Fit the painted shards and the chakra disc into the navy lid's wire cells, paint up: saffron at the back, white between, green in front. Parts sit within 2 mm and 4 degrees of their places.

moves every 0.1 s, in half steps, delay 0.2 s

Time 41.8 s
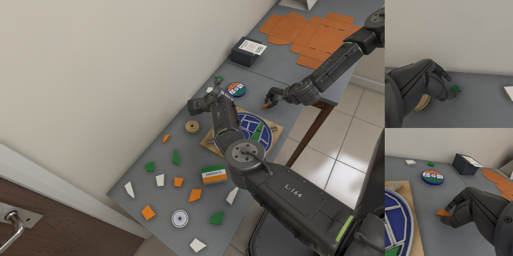C556 R564683396466594497490500600005t513525604i513550605m505537561r492534554l482533549e641609405 L488680396501588547600500497014t512479605i513442605m505463562r492466555l482468550e523621302

R500518500i500499500l500500499 L501532497t500495500i500503500
Rt500501500l500500499 L501516497500498500500t500493500i500505500
R501504497t500499500i500501500l500500501 Lt500493500i500505500
Rt500498500i500501500l500500501 Lt500494500i500506500
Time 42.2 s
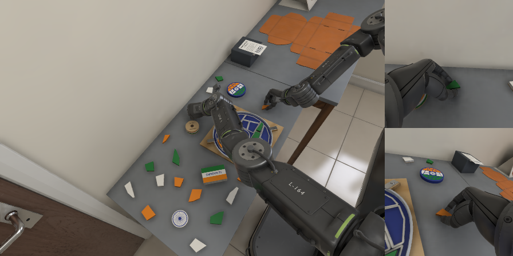C556 R563686397466594497493500600005t513525604i513550605m505537561r492534554l482533549e639610405 L488686396501588547600500497011t512477605i513443605m505463562r492466555l482468550e527624304

Rt500498500i500502500 Lt500494500i501506500
R499498498t500497500i500503500 Lt500497499i500502499
Rt500499500i499504500m500500501r500500501 Lm500500499r500500499
Ll500499499
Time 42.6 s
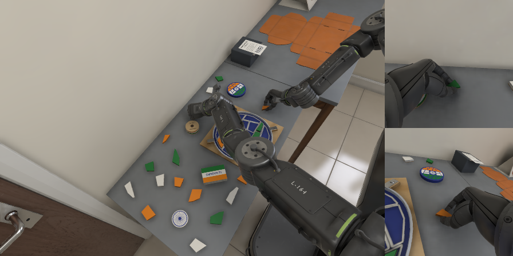C556 R564686397466594497493500600008t513523604i513552605m505537561r492534554l482533550e639610405 L488686396501588547600500498005t513473606i513448606m505463562r492466555l482468550e529624305

Rt500501500r500500501 L501498495
R501488497i500501500l501500500 L501488495
R497474499t500498500i500503500 L500474493500502500500
R487452510t500492500i500509500 L498452480500514500500
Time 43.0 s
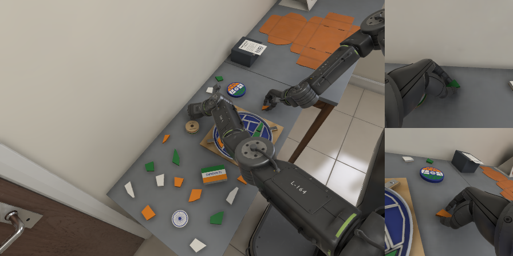C556 R563686397466594497493500600010t513523604i513555605m505537562r492534555l482533550e639610405 L488686396501588547600500498005t513473605i513447605m505463562r492466554l482467549e528624305

R473434525503498501500t500492500i500509500e503468505 L492434458500530500500e390468421
R452432549t500494500e490464506 L486432425500554500500e361460375
R433440567500498500500 L483438396500578500500e361454347
R416458587500498500500 L482458371499598498500e379452330
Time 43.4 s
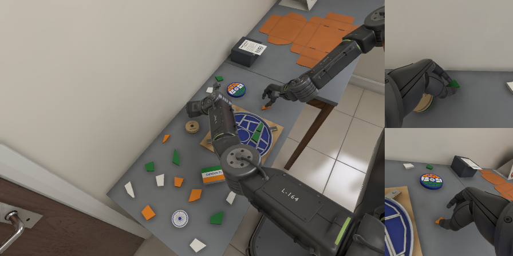C556 R560677401466594498492500600021t512516604i513563605m505537562r492534555l482533550e640606405 L487677391507589546599501484005t513473605i513447605m505463561r492467554l482467549e513620294

R406474597500496500500 L484476359498608497500e406446342
R410486595 L482488364500604496500
R418492586 L482492378502594496500
R424496580501498502500 L481492388503588498500
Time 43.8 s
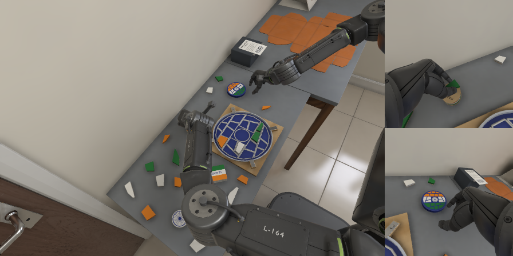C556 R547672414467594496490500600023t512515604i513564605m505537562r492534555l482533550e634603406 L486673372528589535579499439005t513473605i513447605m505463561r492466554l482467549e498614273

R420502585 L483498385502594499500
R415506592503498501500 L484506375503604498500
R412512594503498501500e399514483 L486518371504606495500
R416518587503498501500 L489528379504600495500
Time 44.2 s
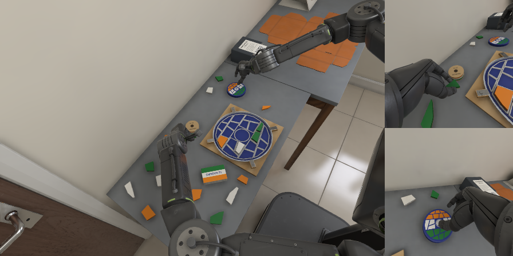C556 R533672428466594496489501599023t512515604i513564605m505537562r492534555l482533550e624603406 L483673353542589516539498408005t513473605i513447605m505463561r492466554l482467549e494613256

R432524570 L493540402502582496500
R452526552 L497546428501562497500
R473524530 L500538456501536497500
R489520513 L503528477500518500500
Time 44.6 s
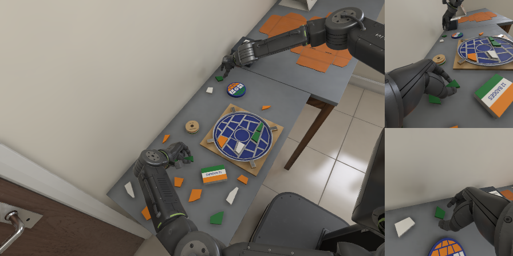C556 R520675442467594495488501599023t512515604i513564605m505537562r492534555l482533550e608606403 L481678333546589494487500401005t513473605i513447605m505463561r492466554l482467549e495621253

hold
L502506496
hold
R502500499500498500500
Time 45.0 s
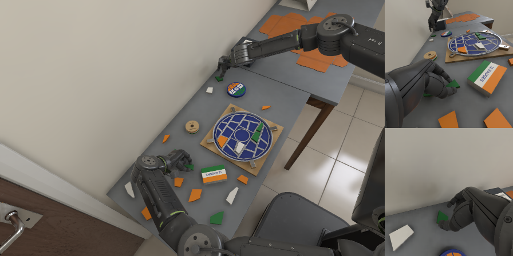C556 R517678445466594496488500599023t512515604i513564605m505537562r492534555l482533550e602609401 L481683329545588489475500403005t513473605i513447605m505463561r492466554l482467549e497624257

hold
hold
hold
hold
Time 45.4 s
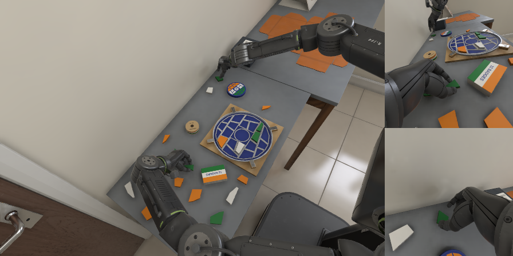C556 R517679445466594496487500599023t512515604i513564605m505537562r492534555l482533550e602609401 L480683329545588488475500403005t513473605i513447605m505463561r492466554l482467549e497624257

hold
R503498498 L502498499
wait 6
R502522496500502500500 L503506498
R502544496 L503514498
R504548495 L502518499
R503534498501502502500 L502518499
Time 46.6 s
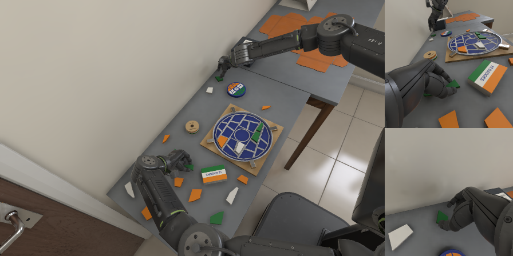C556 R518679445466594496487500599023t512515604i513564605m505537562r492534555l482533550e603610400 L480683329545588489475500403005t513473605i513447605m505463561r492466554l482467549e497624257

R503516498
L503504498500500500500
R501500497500500500500
Rt500503500i500497500 Lm500500499
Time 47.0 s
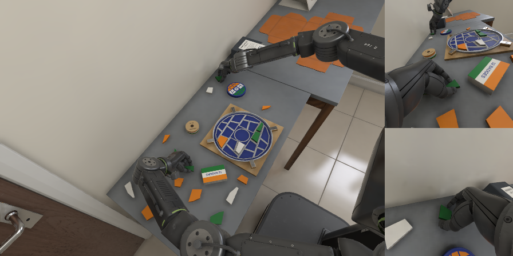C556 R518686445466594496488500599023t512515604i513564605m505537562r492534555l482533550e601614399 L480686330545588488475500403005t513473605i513447605m505463561r492466554l482467549e498625259

Rt500506500i500495500 Lt500499500i500501500
Ri500495500 Lt500501500i500499500m500500501
R503498498t500505500i500494500 Lt500502500i500498500m500500501
Rt500504500i500494500 Lt500502500i500498500
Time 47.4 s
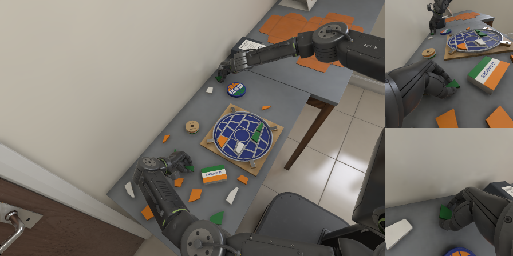C556 R518686445466594496488500599018t513518605i513561606m505537562r492534555l482533550e601614399 L481686330545588488475500403005t513473605i513447605m506463561r492466554l482467549e498625259

Rt500500499i500498500 Lt500503500i500497500
Rt500501499 Lt500504500i500499500
Ri500499499m500500499r500500499 Lt500503500r500500501l500500501
Rt500502500l500500499 Lt500501500
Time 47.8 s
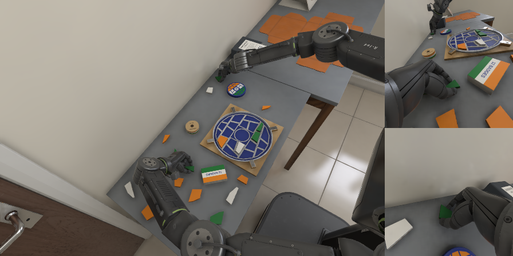C556 R518686445466594496488500599015t513519604i513558606m505537562r492534555l482533550e601614399 L481686330545588488475500403009t513476605i513444605m506463562r492466554l482467549e498625259

R502488499 L502488499
R504474495 L501474497t500502500i500498500e494484497
R512452486500494500500e525466518 L499452494500500504500t500508500i500492500e485472479
R526434469500488500500e549452527 L497438488503498510500t500510500i500490500e478464459
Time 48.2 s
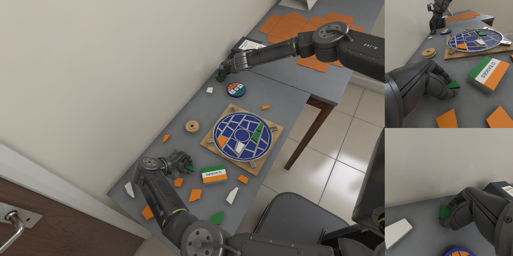C556 R518686445466594496488500599015t513520604i513558605m505537561r492534554l482533549e601613399 L480686330545588488475500403011t512477605i513444605m506463562r492467555l482467550e498625258

R546430447500478500500 L493434481506498518500
R563438426500470500500 L488442472507498524500l501501500
R580458407500460500500 L483460468508496530500m500500501
R588478397498454501500 L480478463509496534500
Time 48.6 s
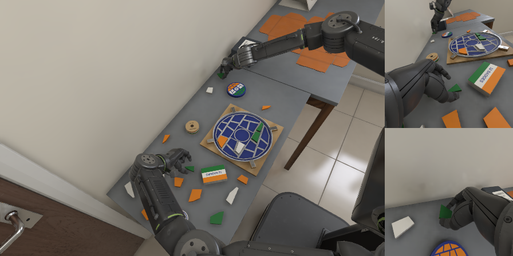C556 R522676439466594494481499598015t513520604i513558605m505537561r492534554l482533549e613605404 L479676328539591490476500403025t512487605i513435605m506463562r492466555l482467550e494618249

R593494390497452499500e613486507 L479492464508496537500
R593508390497452499500e607490500 L478502462508496537500
R588522393497454499500e590492495 L480510466509496534500
R580534404497458499500 L482516466507496531500
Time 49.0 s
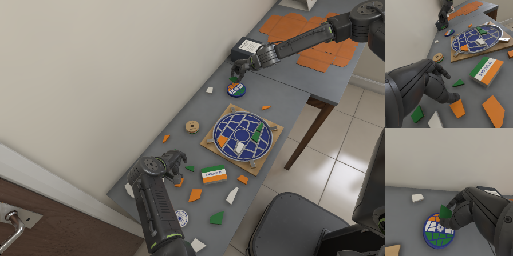C556 R534672425468594488461499592015t513520604i513558605m505537561r492534554l482533549e628603406 L476673323523597495478500402026t512488605i513434605m506463563r492467555l482468550e493615240

R564544423497466499500 L486520473505496525500
R547550442499474498500 L491522480504498519500
R528542465 L494522490
R515530482 L498518497
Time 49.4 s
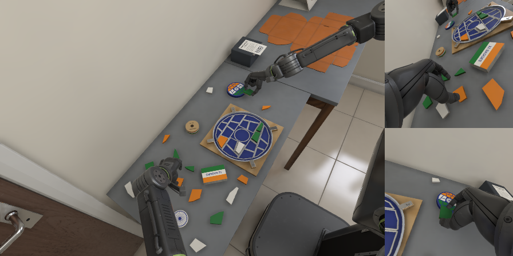C556 R548677409472594480440499580015t513520604i513558605m505537561r492534554l482533549e642603405 L472675318505600499480500402026t512488605i513434605m506463563r492467555l482468550e494614231

R506514494 L501510497501500502500
L502504499
hold
hold
